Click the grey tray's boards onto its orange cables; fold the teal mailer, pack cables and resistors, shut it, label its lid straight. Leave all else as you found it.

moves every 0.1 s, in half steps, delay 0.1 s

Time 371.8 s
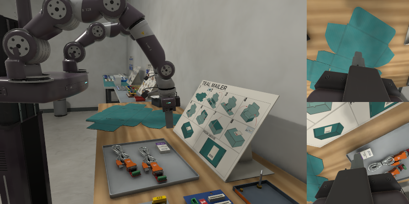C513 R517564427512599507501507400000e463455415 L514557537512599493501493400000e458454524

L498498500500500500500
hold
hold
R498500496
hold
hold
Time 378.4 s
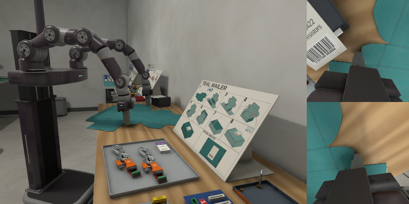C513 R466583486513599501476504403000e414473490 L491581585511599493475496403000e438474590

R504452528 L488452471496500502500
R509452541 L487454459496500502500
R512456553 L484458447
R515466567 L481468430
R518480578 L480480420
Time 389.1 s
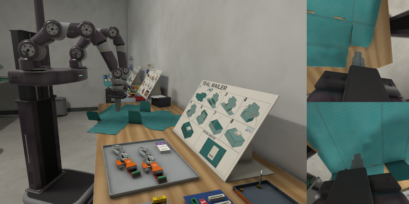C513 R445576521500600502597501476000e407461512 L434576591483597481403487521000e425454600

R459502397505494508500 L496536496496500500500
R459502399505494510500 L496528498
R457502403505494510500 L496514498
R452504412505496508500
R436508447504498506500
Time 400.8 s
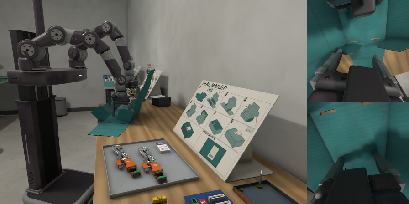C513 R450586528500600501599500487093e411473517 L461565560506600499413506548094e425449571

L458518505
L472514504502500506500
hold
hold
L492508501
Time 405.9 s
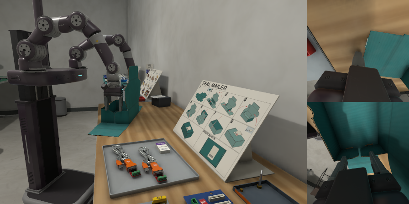C513 R446567496499600500599501487069e406454497 L462585605500600500486500401000e434465601

L500510498
hold
hold
L502500500
L502496498500498500500
L502494494
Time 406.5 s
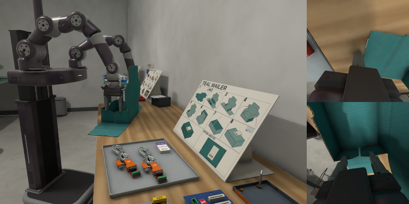C513 R446567496499600500599501487069e406454497 L462586605500600500486500401000e434466601

L501496490
L499500488
L501504490
L501502490
L501500490
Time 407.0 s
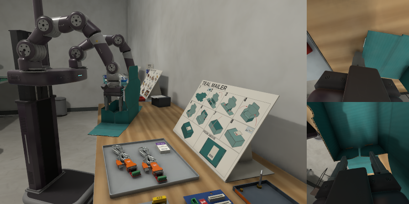C513 R446567496499600500599501487069e406454497 L462586603500600500487500401000e434465599

L501500492
hold
L501494492496500500500
L501486492492500501500
L499472488488500501500
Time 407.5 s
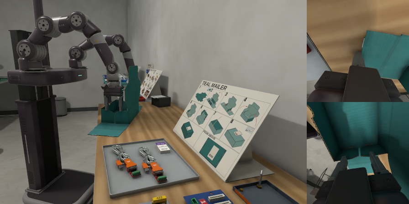C513 R446567496499600500599501487069e406454497 L462585602500600500487500401000e434465599

L499460484486500503500
L498452476484500503500
L496450468482500503500
L493454455480500505500
L494460447480500505500
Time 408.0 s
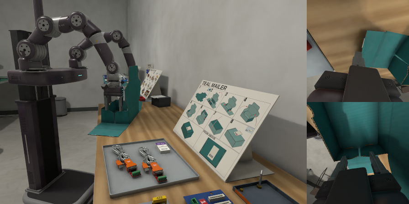C513 R446567496499600499599501487069e406454497 L461575598499599487487487402000e431457601

L493474453484500503500
L496490468488500503500
hold
hold
hold
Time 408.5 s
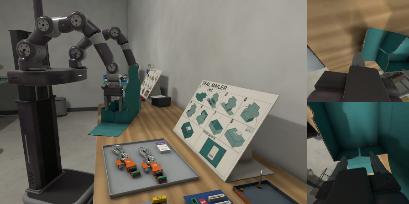C513 R446567496499600500599501487069e406454497 L460568590497597475487475404000e428453600

L504514534494500502500
L507526569490500501500
L507550567488500501500
L505570540488500501500
L503568514490500501500
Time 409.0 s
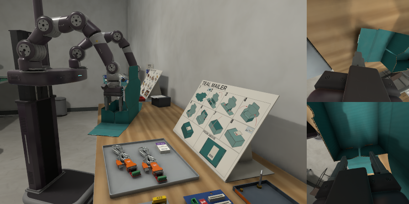C513 R446567496499600500599501487069e406454496 L461573600496595469487469406000e430460609

L500552498492500501500
L497528482492500499500
L498506470490498499500
L499476464486498501500
L495454458482500503500
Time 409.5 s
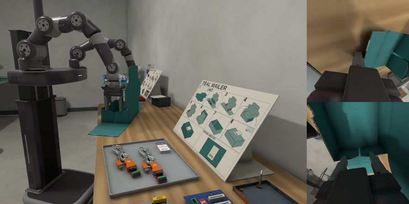C513 R446567496499600500599501487069e406454497 L461584599495592460488460409000e433472613

L494454445486500503500
L494460437492500501510
L494454445496500502507
L495444458498500500515
L497444462500500500500
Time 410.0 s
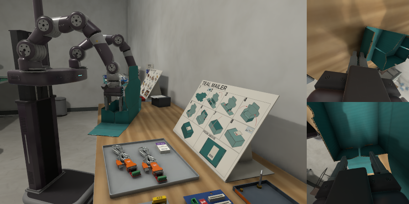C513 R446567496499600500599501487069e406454497 L460572587494587451489451414004e431463607

L497450462502500500537
R500520498500500498497 L497468456504500500500
R500520498 L496488446504500500527
L495510433
L491522423
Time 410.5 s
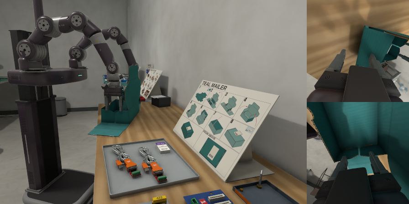C513 R446567497500600500599500487067e406454497 L458562576494588454489453412080e427452599

L491522423
L491514429502502500496
L486508441506504504500
L478506448509506509492
L475512458521506514500
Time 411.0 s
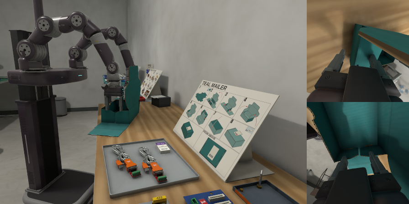C513 R446567497500600500599500487067e406454497 L455566558493589455488455412076e428454586

L476518470533508514491
L479526484537508513500
L480530499537506513489
R500518498500500498500 L479536507537504513500
L481538509535502513492
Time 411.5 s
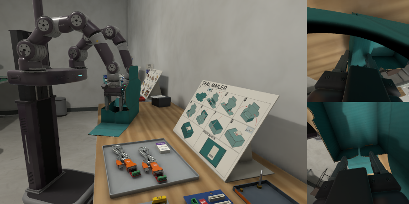C513 R446567497499600500599501487068e406454497 L449571552480596482487479403051e429456572

L483538515531502512500
R500518498500500498504 L485536519526500508491
R500512498 L492526524520500503500
R500506498 L496516526514500501486
R498506500 L499508520508500501500
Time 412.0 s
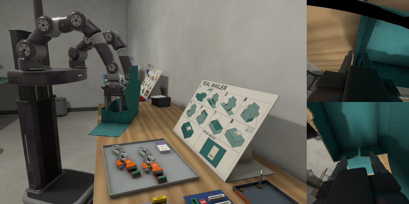C513 R446567496500600500599500486070e405454497 L445580556472596508487504401035e431465564

R500498502500500500500 L498496494498500500500
hold
hold
hold
hold
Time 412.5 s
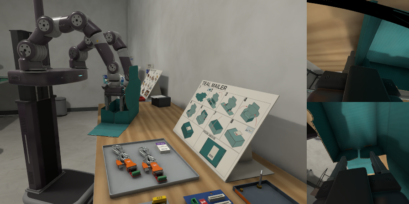C513 R447567496499600500599501486072e405454497 L446580557472596508487504401021e431465564

R498496500 L498500506502500500500
L495500512504500500496
R498496500 L495502512506500500500
L497502508508500501500
hold
